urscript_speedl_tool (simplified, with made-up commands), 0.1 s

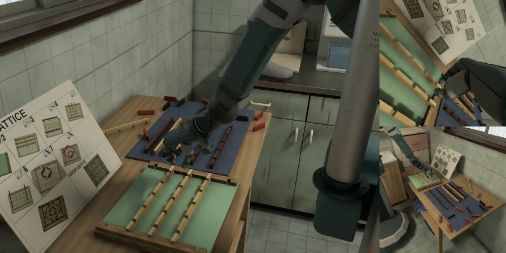R -25 578 918, 1 98 22, -93 -7 36, 6, tips 15 31 124, 16 62 125, 6 43 74. Base. Camera 662, 1 45 89, 100 -1 0

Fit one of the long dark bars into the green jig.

speedl(in_tool([0.000, 0.000, 0.000, 0.00, 0.00, 0.00]), a=5)
rq_move(238)
set_thumb([0.000, 0.000, 0.000])
set_index([0.000, 0.000, 0.000])
set_middle([0.000, 0.000, 0.000])
set_base([0.278, 0.001, 0.05])
